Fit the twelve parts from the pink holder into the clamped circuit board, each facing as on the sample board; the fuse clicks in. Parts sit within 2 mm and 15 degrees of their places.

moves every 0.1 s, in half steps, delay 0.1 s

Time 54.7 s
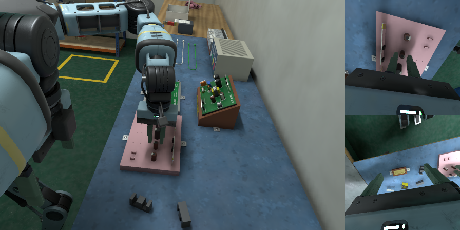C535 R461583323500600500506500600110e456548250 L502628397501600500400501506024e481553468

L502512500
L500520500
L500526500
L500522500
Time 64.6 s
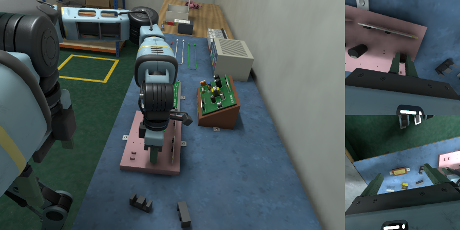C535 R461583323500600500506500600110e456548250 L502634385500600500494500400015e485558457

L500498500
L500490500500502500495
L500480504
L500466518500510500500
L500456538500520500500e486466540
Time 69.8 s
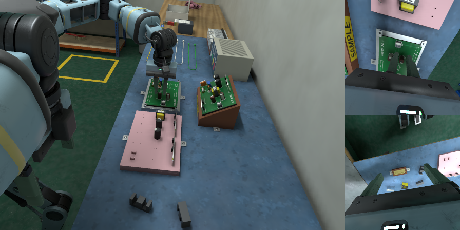C535 R461583323500600500506500600110e456548250 L503625462501600500400501506032e443556509

L508498400
L508500404
L506500420
L504502444
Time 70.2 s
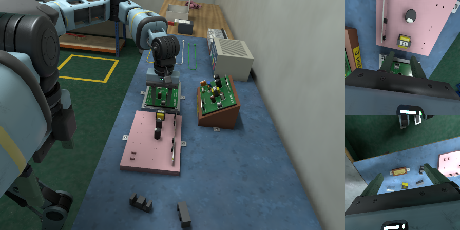C535 R461583323500600500506500600110e456548250 L504625444500600501400500506044e454554502

L502504466
L502506486
L500506496
L500504500
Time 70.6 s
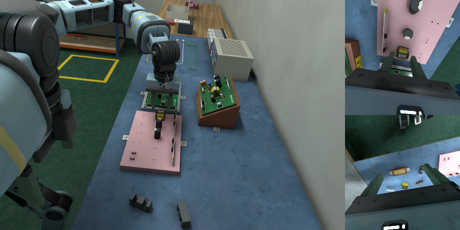C535 R461583323500600500506500600110e456548250 L505626437500600500400500506044e460555497

hold
L500502502
hold
hold
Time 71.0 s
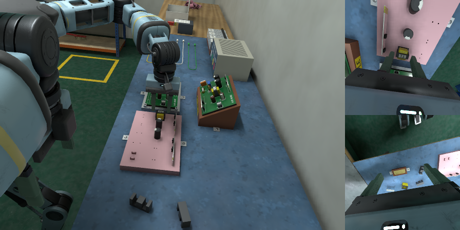C535 R461583323500600500506500600110e456549250 L505627437500600500400500506044e460555497

hold
L500506500
L500514500
L500524500
L500528500
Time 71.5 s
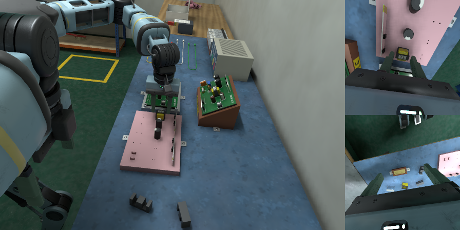C535 R461583323500600500506500600110e456549250 L505629437500600500400500506044e460556497

L500522500
L500514500e504498496
hold
L500502500500500498487
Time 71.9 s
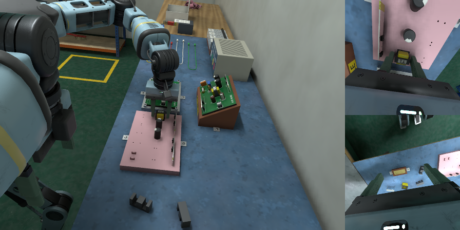C535 R461583323500600500506500600110e456549250 L505633437500600500400500506044e461557497

L500500500
L500500500
hold
L500498500500502500494
L500492500
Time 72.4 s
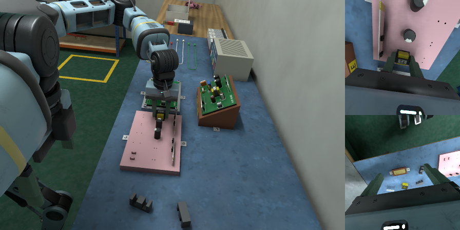C535 R461583323500600500506500600110e456549250 L505633437501600500400501506035e460557497

L500480502500502500500
L500468512500510500500
L500460524500522500500
L502460540500540502500
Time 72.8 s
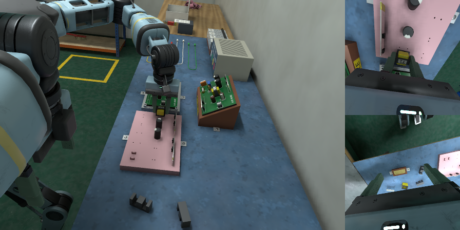C535 R461583323500600500506500600110e456549250 L505628439501600500401501512035e459555498

L504466554500554502500
L504480564500562500500
L502492568500566500500
L502498568500568500500e460500526
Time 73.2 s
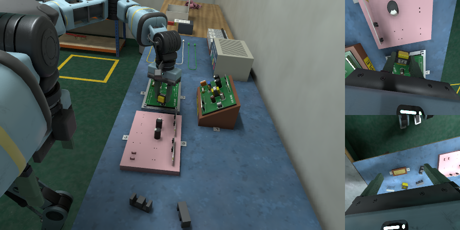C535 R461583323500600500506500600110e456549250 L505622453500600500418500557035e450554505

L504500570500568500500e464498522
L504500570500568500500
L502502570502570500500
L504502568502570498500
